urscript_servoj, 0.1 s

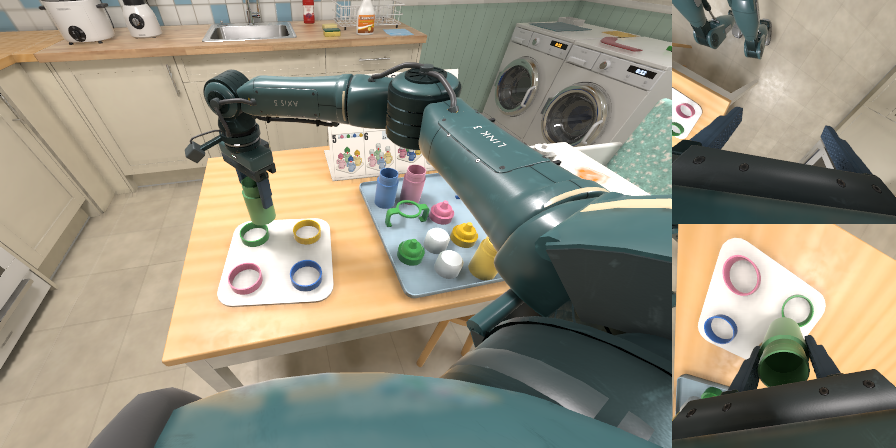R joints 92 22 -96 64 -86 87 -64, 578 -140 149, -1 -1 -100, 96 28 -1, 57. L joints 21 109 14 123 -53 108 -142, 262 361 371, 0 0 -100, 0 100 0, 110. Torso joints 342. Base. Head -32 45. Camera 99 -42 522, 60 -37 -71, -53 -85 0
servoj([1.6034, 0.3806, -1.6678, 1.1225, -1.5025, 1.5202, -1.1125]) # right
rq_move(123) # right
servoj([0.3713, 1.9104, 0.2498, 2.1444, -0.9288, 1.8853, -2.4853]) # left
rq_move(0) # left
set_torso([0.342])
set_base([0.000, 0.000, 0.0000])
set_head([-0.5543, 0.7872])

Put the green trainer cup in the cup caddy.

servoj([1.5575, 0.2419, -1.6712, 0.8910, -1.5175, 1.4840, -1.1945]) # right
rq_move(145) # right
servoj([0.3706, 1.9119, 0.2510, 2.1434, -0.9280, 1.8852, -2.4853]) # left
set_base([0.000, 0.000, -0.0004])
